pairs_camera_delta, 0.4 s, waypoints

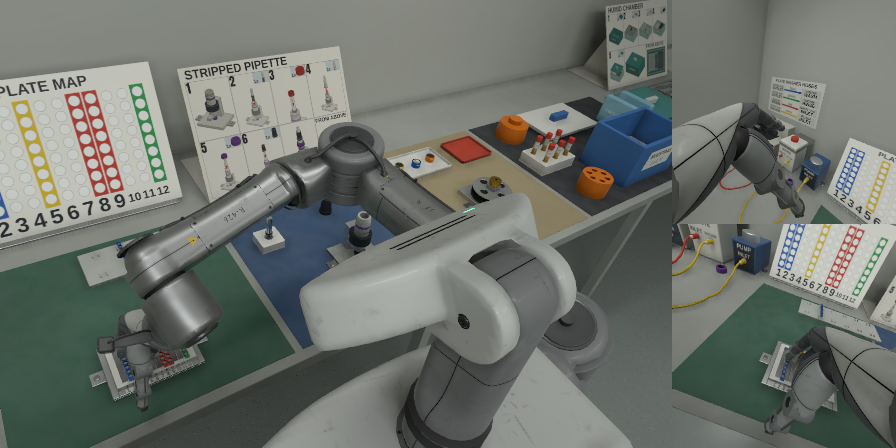R -314 230 780, -29 87 41, -50 -50 71, 65, tips 10 -4 134, 16 106 135, 7 47 80, -11 43 71. L -462 4 494, -35 -3 94, 90 25 34, 104, tips 9 10 133, 25 -112 135, 6 -113 135, -11 -113 131. Base. Camera 765, 11 -75 -65

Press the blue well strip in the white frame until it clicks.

R: position x=+0 y=+10 z=+6 rotation rx=-0.2 ry=+0.6 rz=-0.5 thumb thumb_x=+0 thumb_y=-1 thumb_z=+0 middle middle_x=+0 middle_y=+0 middle_z=+0 ring ring_x=+0 ring_y=+0 ring_z=+0 | L: position x=+0 y=+0 z=+0 rotation rx=+0.0 ry=+0.0 rz=+0.0
